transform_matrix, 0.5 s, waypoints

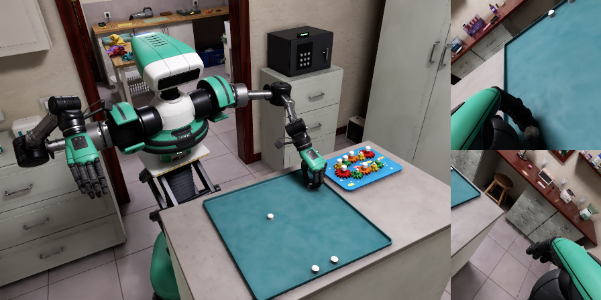R 359 -381 1148, 0 -1 -100, 100 -8 0, 96, tips 15 -12 123, 21 106 124, 4 106 125, -13 107 122, -28 104 102. L 525 306 892, 1 0 -100, -100 1 -1, 14, tips 15 -31 125, 24 -60 126, 6 -60 125, -10 -40 66, -21 -39 59. Base. Camera 1177 -467 1665, -72 45 -52, 57 82 -7
right matrix: 0.084 0.996 -0.004 0.359 0.996 -0.084 -0.005 -0.381 -0.006 -0.003 -1.000 1.148; gripper: 0.096; thumb: 0.015 -0.012 0.123; index: 0.021 0.106 0.124; middle: 0.004 0.106 0.125; ring: -0.013 0.107 0.122; little: -0.028 0.104 0.102
left matrix: -0.006 -1.000 0.007 0.525 -1.000 0.006 0.003 0.306 -0.003 -0.007 -1.000 0.892; gripper: 0.014; thumb: 0.015 -0.031 0.125; index: 0.024 -0.060 0.126; middle: 0.006 -0.060 0.125; ring: -0.010 -0.040 0.066; little: -0.021 -0.039 0.059
base: 0.000 0.000 0.000

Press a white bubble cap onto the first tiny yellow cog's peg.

right matrix: 0.084 0.996 -0.004 0.359 0.996 -0.084 -0.005 -0.381 -0.006 -0.004 -1.000 1.148
left matrix: -0.006 -1.000 0.007 0.526 -1.000 0.006 0.003 0.306 -0.003 -0.007 -1.000 0.899; gripper: 0.000; thumb: 0.016 -0.037 0.123; index: 0.024 -0.059 0.124; middle: 0.006 -0.056 0.125; ring: -0.010 -0.041 0.061; little: -0.021 -0.040 0.055
